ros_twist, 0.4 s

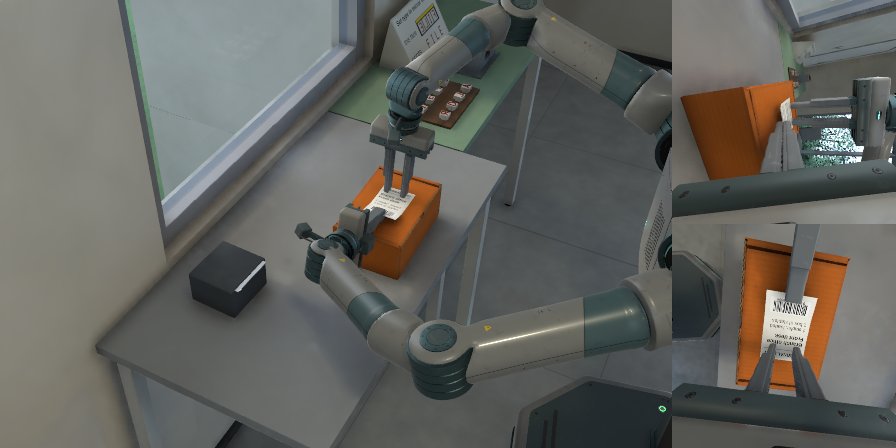R 646 -133 113, 4 -1 -100, 98 -19 4, 28. L 665 -40 109, -18 -94 -28, -5 -27 96, 0. Base. Camera 401 1252 1236, 20 -72 -66, -96 -27 0

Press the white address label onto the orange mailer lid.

right_twist: {linear: {x: -0.001, y: 0.001, z: -0.011}, angular: {x: 0.00, y: 0.00, z: 0.00}}
right_gripper: {position: 0.028}
left_twist: {linear: {x: -0.001, y: 0.000, z: 0.001}, angular: {x: 0.00, y: 0.00, z: 0.00}}
left_gripper: {position: 0.000}
cmd_vel: {linear: {x: 0.000, y: 0.000}, angular: {z: 0.000}}
